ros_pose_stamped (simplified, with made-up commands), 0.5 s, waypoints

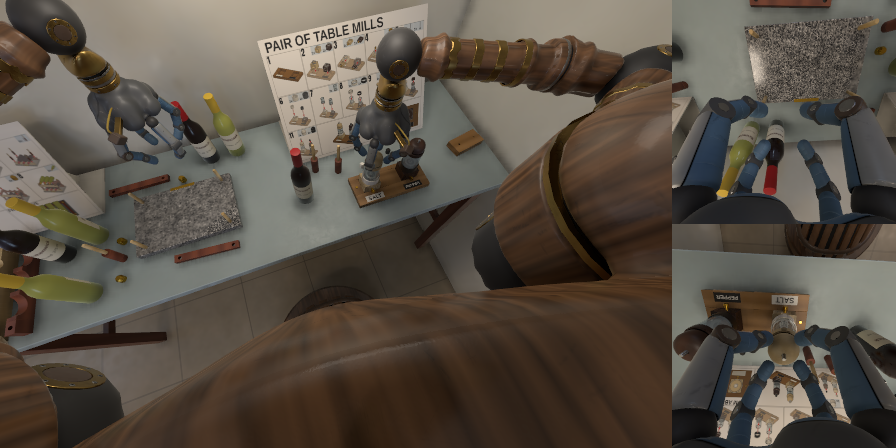R 484 -282 1035, 0 0 -100, 67 74 0, 49, tips 0 -35 179, 34 0 179, 0 34 180, -34 0 178. L 652 252 1099, 0 0 -100, -66 75 0, 68, tips 0 44 179, 44 0 179, 0 -44 179, -44 0 179. Base. Camera 92 -20 1619, 36 -13 -92, -34 -94 0
right_pose: {position: {x: 0.4841, y: -0.2821, z: 1.0353}, orientation: {x: -0.360, y: -0.933, z: -0.001, w: 0.001}}
right_gripper: {position: 0.0491}
right_thumb: {thumb_x: 0.0000, thumb_y: -0.0346, thumb_z: 0.1790}
right_index: {index_x: 0.0342, index_y: -0.0003, index_z: 0.1791}
right_middle: {middle_x: -0.0001, middle_y: 0.0341, middle_z: 0.1795}
right_ring: {ring_x: -0.0344, ring_y: -0.0004, ring_z: 0.1784}
left_pose: {position: {x: 0.6515, y: 0.2515, z: 1.0992}, orientation: {x: 0.351, y: -0.936, z: 0.000, w: 0.001}}
left_gripper: {position: 0.0682}
left_thumb: {thumb_x: 0.0000, thumb_y: 0.0440, thumb_z: 0.1788}
left_index: {index_x: 0.0442, index_y: 0.0000, index_z: 0.1788}
left_middle: {middle_x: 0.0000, middle_y: -0.0438, middle_z: 0.1786}
left_ring: {ring_x: -0.0444, ring_y: -0.0002, ring_z: 0.1792}
base: {forward: 0.0000, left: 0.0000, turn_left: 0.000}

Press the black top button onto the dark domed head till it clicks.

right_pose: {position: {x: 0.4833, y: -0.2822, z: 1.0664}, orientation: {x: -0.360, y: -0.933, z: -0.001, w: 0.001}}
right_gripper: {position: 0.0621}
right_thumb: {thumb_x: 0.0000, thumb_y: -0.0404, thumb_z: 0.1790}
right_index: {index_x: 0.0401, index_y: -0.0003, index_z: 0.1791}
right_middle: {middle_x: -0.0001, middle_y: 0.0409, middle_z: 0.1790}
right_ring: {ring_x: -0.0402, ring_y: -0.0004, ring_z: 0.1784}
left_pose: {position: {x: 0.6514, y: 0.2516, z: 1.0993}, orientation: {x: 0.351, y: -0.936, z: 0.000, w: 0.000}}
left_thumb: {thumb_x: 0.0000, thumb_y: 0.0441, thumb_z: 0.1787}
left_index: {index_x: 0.0444, index_y: 0.0000, index_z: 0.1787}
left_middle: {middle_x: 0.0000, middle_y: -0.0435, middle_z: 0.1785}
left_ring: {ring_x: -0.0447, ring_y: -0.0002, ring_z: 0.1791}
base: {forward: 0.0000, left: 0.0001, turn_left: 0.000}
